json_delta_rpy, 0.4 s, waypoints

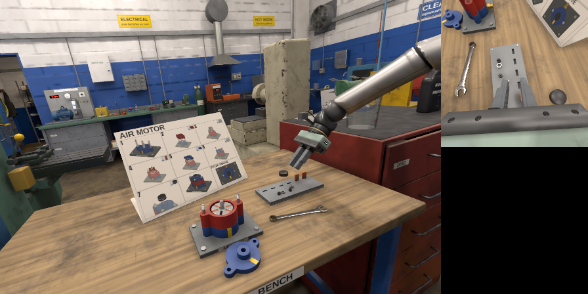R 298 -508 86, 67 10 -73, 14 -99 -1, 20. Base. Camera 623 102 377, -11 -95 -29, -98 15 -11

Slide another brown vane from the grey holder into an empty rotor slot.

{"arm": {"position": {"x": -25.3, "y": -14.3, "z": -13.7}, "rotation": {"roll": -0.7, "pitch": 2.9, "yaw": 4.8}}}
